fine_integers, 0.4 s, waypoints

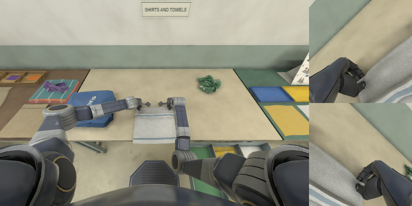R 554 -118 817, -6 0 -100, 100 7 -6, 3, tips 16 39 122, 21 57 125, 4 58 124, -13 54 122, -28 55 109. L 549 120 817, -6 0 -100, -100 5 6, 4, tips 15 -38 123, 21 -57 125, 4 -57 125, -13 -53 122, -28 -54 109. Base. Head 0 54. Camera 106 1 1516, 58 0 -81, 0 -100 0
55428,-11807,81666,-21174,-22619,701,299,1563,3926,12233,2084,5694,12477,429,5755,12445,-1256,5362,12196,-2772,5543,10895,54933,12036,81705,21320,-22444,-704,444,1515,-3755,12295,2145,-5687,12548,385,-5712,12460,-1260,-5263,12203,-2785,-5439,10925,0,0,0,-2,9501

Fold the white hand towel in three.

54987,-11876,81434,-21162,-22597,769,0,1684,5166,11803,2084,4694,12177,449,5248,12358,-1261,5147,12160,-2780,5354,10895,54501,12054,81394,21374,-22274,-906,49,1715,-5155,11795,2045,-4487,12148,385,-5212,12259,-1265,-5005,12113,-2784,-5339,10924,-23,4,4,17,9501
